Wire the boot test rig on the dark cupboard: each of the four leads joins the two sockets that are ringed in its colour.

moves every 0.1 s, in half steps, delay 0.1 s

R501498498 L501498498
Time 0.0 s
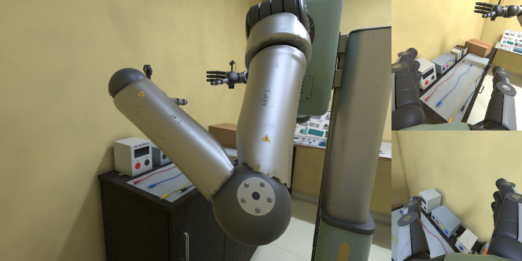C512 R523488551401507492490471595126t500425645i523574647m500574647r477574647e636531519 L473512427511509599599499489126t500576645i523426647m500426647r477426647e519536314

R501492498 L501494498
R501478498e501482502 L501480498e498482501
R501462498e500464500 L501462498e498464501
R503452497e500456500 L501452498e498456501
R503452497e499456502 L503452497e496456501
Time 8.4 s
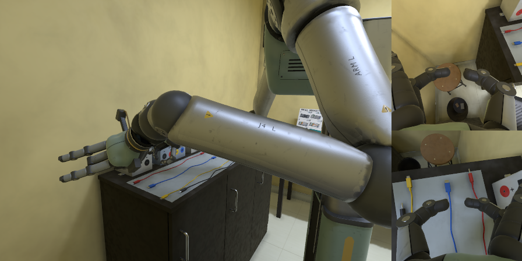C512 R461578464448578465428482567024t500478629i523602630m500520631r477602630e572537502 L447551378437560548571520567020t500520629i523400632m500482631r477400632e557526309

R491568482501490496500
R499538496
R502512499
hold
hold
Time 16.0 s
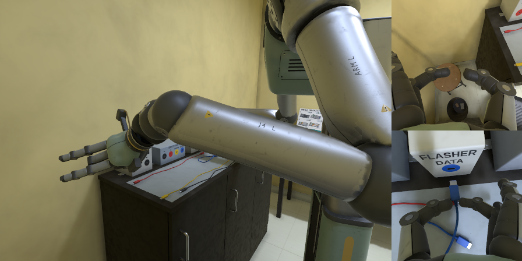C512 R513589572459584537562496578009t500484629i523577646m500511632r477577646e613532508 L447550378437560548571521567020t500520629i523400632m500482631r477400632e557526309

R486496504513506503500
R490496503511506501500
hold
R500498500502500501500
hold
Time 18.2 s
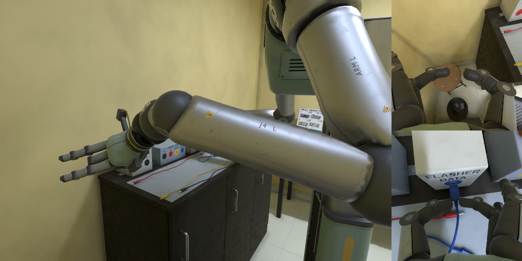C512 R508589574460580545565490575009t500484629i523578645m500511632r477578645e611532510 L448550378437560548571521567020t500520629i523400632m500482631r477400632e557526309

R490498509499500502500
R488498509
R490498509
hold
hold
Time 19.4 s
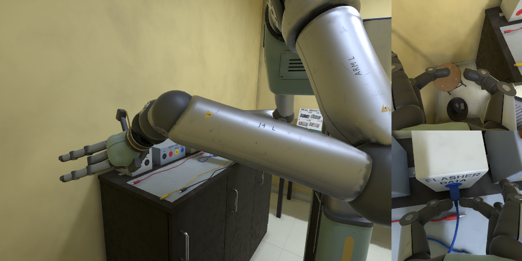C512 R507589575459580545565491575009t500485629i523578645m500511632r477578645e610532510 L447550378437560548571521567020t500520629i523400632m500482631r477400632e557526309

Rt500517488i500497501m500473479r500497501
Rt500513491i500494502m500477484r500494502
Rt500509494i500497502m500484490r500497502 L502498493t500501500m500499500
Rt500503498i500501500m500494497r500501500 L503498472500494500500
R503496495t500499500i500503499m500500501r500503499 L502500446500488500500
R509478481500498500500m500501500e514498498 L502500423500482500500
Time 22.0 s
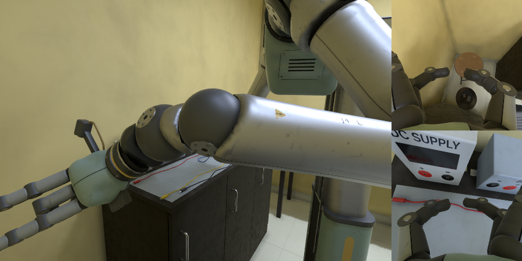C512 R456578490445572542545483588019t500481629i523603629m500518631r477603629e564531511 L446551333423560520539520590022t500521629i523400632m500481631r477400632e575520307

R458552439502524501500
R477562461502514501500
R491560484
R501540498500502500500
Re501502498
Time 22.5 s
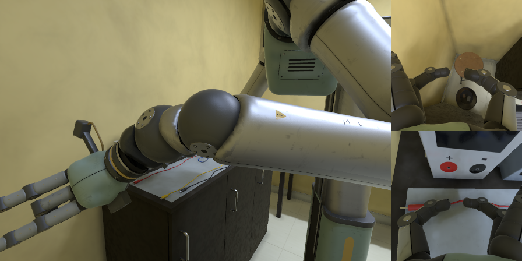C512 R448592479451570552557481580019t500481629i523603629m500518631r477603629e548532489 L446551333423560520539520590022t500521629i523400632m500481631r477400632e575520307

R503500503
hold
hold
hold
L504496501
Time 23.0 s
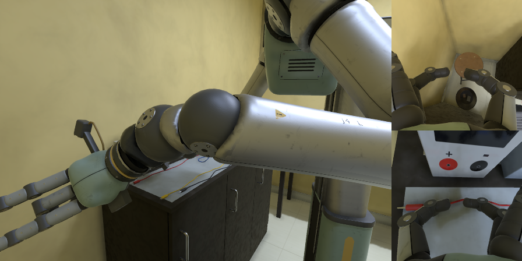C512 R448593479451570552557481580019t500481629i523603629m500518631r477603629e548532489 L446551333423560520539520590022t500521629i523400632m500481631r477400632e575520307

hold
L505496503
hold
hold
hold
R486504508
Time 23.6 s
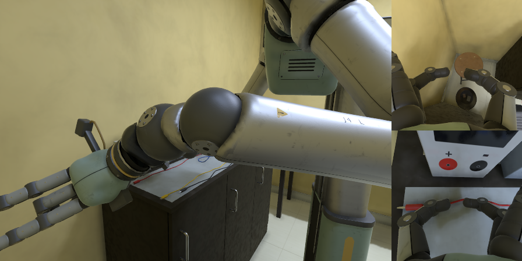C512 R448593479451570552557481580019t500481629i523603629m500518631r477603629e548532489 L446550333423560520539520590022t500521629i523400632m500481631r477400632e575520307

R471510514500498500500
R476522511
R489532505
R499528502
R502516501
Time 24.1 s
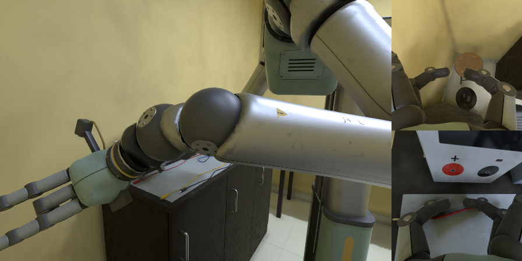C512 R443597481451570552557481580019t500481629i523603629m500518631r477603629e546532484 L446550333423560520539520590022t500521629i523400632m500481631r477400632e575520307

R504506501
L502498501
Rt500500501
hold
R507504502499498498500
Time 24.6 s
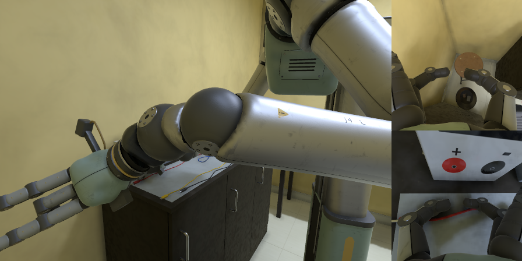C512 R443599481450570551557482580019t500481628i523603629m500518631r477603629e547533483 L446550333423560520539520590022t500521629i523400632m500481631r477400632e575520307

R515502496499488496500
R527500486498480494500t500499501e531510537
R533500483498474494500
R531500483498472494500
R530502481496470493500
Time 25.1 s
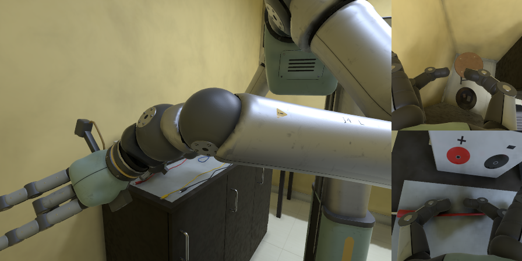C512 R446599478446573543546482587019t500481629i523603629m500518631r477603629e553535490 L446550333423560520539520590022t500521629i523400632m500481631r477400632e575520307

R530500481496472493500
R522486488499476496500t500498501
R511472495499480498500
R506470498499474498500t500499500
R506478498499468498500t500500499e535500528
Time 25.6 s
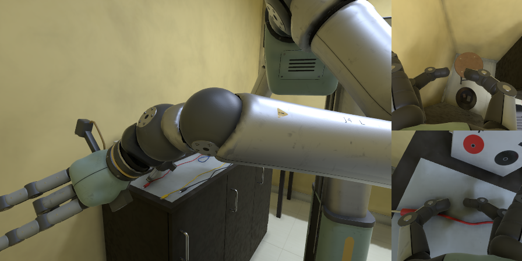C512 R452596474441576528524483596020t500480630i523603629m500518631r477603629e564537497 L446550333423560520539520590022t500521629i523400632m500481631r477400632e575520307

R507484496499464498500t500501499e532500526
R508486492499464498500
R509488487499464498500
R508492485499464498500
R508494485499464498500
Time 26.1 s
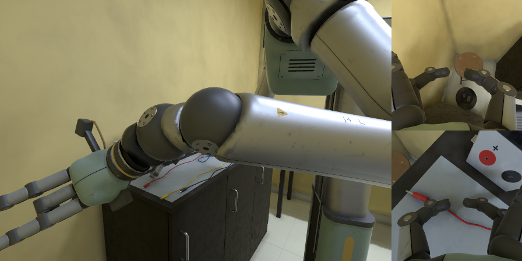C512 R453592472436577509492482598019t500481629i523603629m500518631r477603629e572537503 L446550333423560520539520590022t500521629i523400632m500481631r477400632e575520307

R508498485499464498500
R507500488499464498500
R507500488499464498500e492492515
R505500488499464498500e484488519
R504500491499464498500
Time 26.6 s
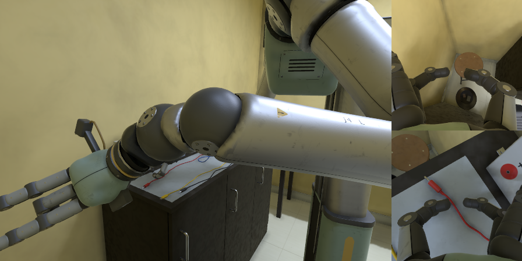C512 R454591467438577488459481589019t500481629i523603629m500518631r477603629e574536505 L446550333423560520539520590022t500521629i523400632m500481631r477400632e575520307

R502500491499464496500
R500498492499464496500
R501500489499464498500
R499500490499464498500
R499498490499464498500
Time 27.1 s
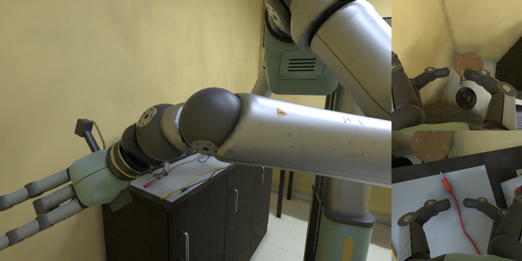C512 R455592464448579467429482568019t500481629i523603629m500518631r477603629e565532510 L446550333423560520539520590022t500521629i523400632m500481631r477400632e575520307

R499498490499464498500
R497500490499464498500
R497500488499464498500
R496498486499466498500
R497498488499468498500
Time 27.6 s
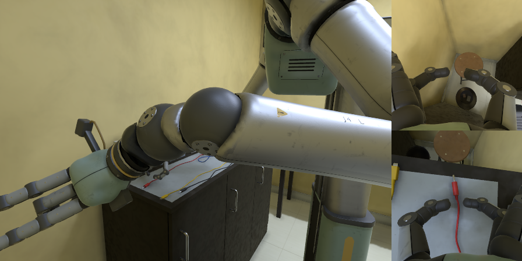C512 R454592460462579453411483543019t500481629i523603629m500518631r477603629e554527511 L446550333423560520539520590022t500521629i523400632m500481631r477400632e575520307

R500498492499478498500
R501498498
hold
hold
R498518507500512500500
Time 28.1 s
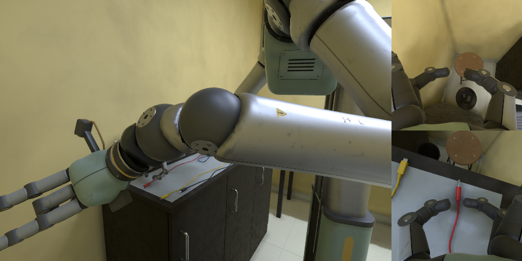C512 R453592458471580447406484529019t500481629i523603629m500518631r477603629e547524510 L446550333423560520539520590022t500521629i523400632m500481631r477400632e575520307

R492536510500522500500
R496536507500516500500
R499524504
R502512501
hold
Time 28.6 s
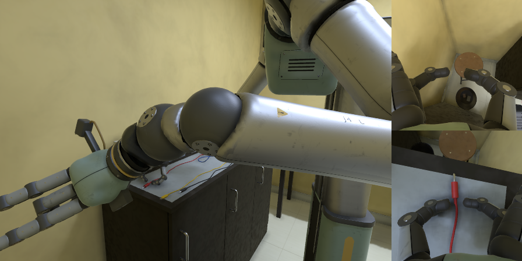C512 R452599460466580450409485538019t500481629i523603629m500518631r477603629e549526508 L446550333423560520539520590022t500521629i523400632m500481631r477400632e575520307

hold
Rt500500501m500498500
Rt500504501m500495500
Rm500495500
Rm500495500
Rt500503501m500495500
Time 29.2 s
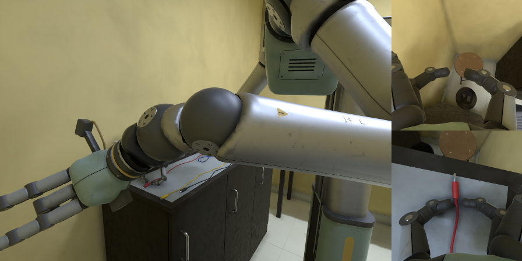C512 R452599459466580451409485538013t500484628i523603629m500514631r477603629e549526508 L446550333423560520539520590022t500521629i523400632m500481631r477400632e575520307

Rt500503501m500495500
Rm500495500
Rt500504500m500495500
Rt500504500m500496500
Rt500504500m500499500
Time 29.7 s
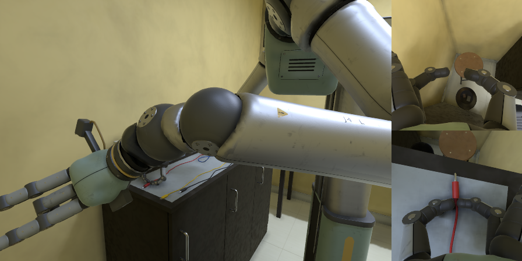C512 R452599459465580451409484538002t500488629i523603629m500507631r477603629e549526508 L446550333423560520539520590022t500521629i523400632m500481631r477400632e575520307

Rt500501499m500496498
Rt500502498i500497503m500492496r500497503
Ri500493506r500493506
Ri500492506r500492506
Ri500493506m500493496r500493506
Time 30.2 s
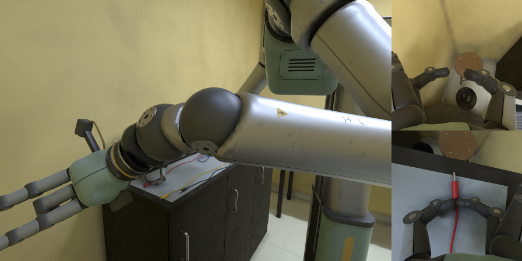C512 R452599460465580451409484539000t500489629i523600632m500507632r477600632e549526508 L446550333423560520539520590022t500521629i523400632m500481631r477400632e575520307

Ri500494505r500494505
Ri500493504r500493504
Rt500505497i500498501m500490494r500498501
R506494500t500508496i500503498m500487491r500502499
R508488498t500508495i500507495m500486490r500504497
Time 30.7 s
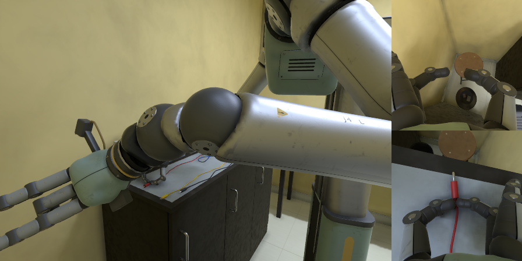C512 R452599460465580451409484539000t500488629i523587641m500506631r477591639e549526508 L446550333423560520539520590022t500521629i523400632m500481631r477400632e575520307

R506482498t500509495i500507495m500485490
R505478496500500500500
R507468494500502500500t500510494i500502499m500484489r500502498
R508456490500504500500i500499500m500483488r500501500
R508434477500504500500t500511493i500498502r500499500e503496510
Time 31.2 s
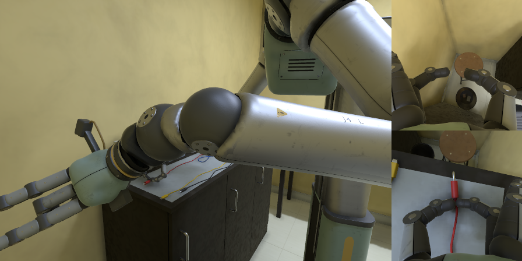C512 R453593458465580451410484540000t500489629i523593637m500506632r477590639e551526510 L446550333423560520539520590022t500521629i523400632m500481631r477400632e575520307

R509420458500504500500i500496503r500499500
R510422437500504500500i500494504r500496502
R511436427500506500500i500496502r500493504
R508462452
R505486482i500498501r500494503
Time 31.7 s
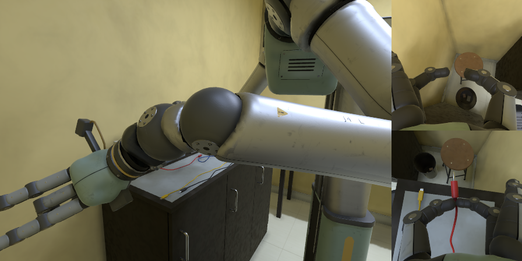C512 R455576446462580453411484544000t500489629i523586642m500506632r477586641e551527508 L446550333423560520539520590022t500521629i523400632m500481631r477400632e575520307

Ri500496502r500496502
hold
Ri500496502r500497501
hold
R502500501i500497501r500498501
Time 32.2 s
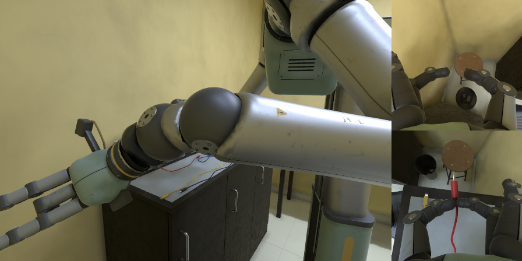C512 R455574444462580453412484544000t500489629i523582643m500506632r477580644e550527507 L446550333423560520539520590022t500521629i523400632m500481631r477400632e575520307

hold
R502500501i500497501
hold
hold
hold
Re496496507
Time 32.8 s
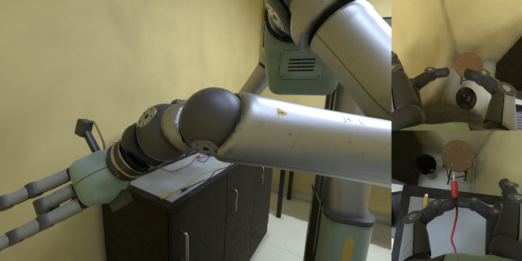C512 R455575444462580453412484544000t500489629i523578645m500506632r477578645e550527507 L446550333423560520539520590022t500521629i523400632m500481631r477400632e575520307

Re493488519
R501498504e490482525
R503492495500502500500e489482520
R508472461500508500500e489494497
R513450426500512500500
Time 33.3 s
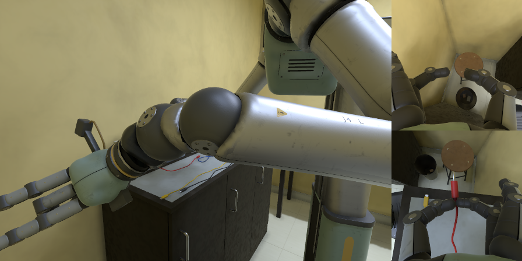C512 R455574442462580454412484545000t500489629i523578645m500506632r477578645e548524511 L446550333423560520539520590022t500521629i523400632m500481631r477400632e575520307

R518444408500516500500t500512492m500481486
R518444408500518500500t500511493m500482487e481518439
R519442410500520500500e478516427
R517442410500524500500t500512492m500481486
R516444413500526500500t500514491m500478483
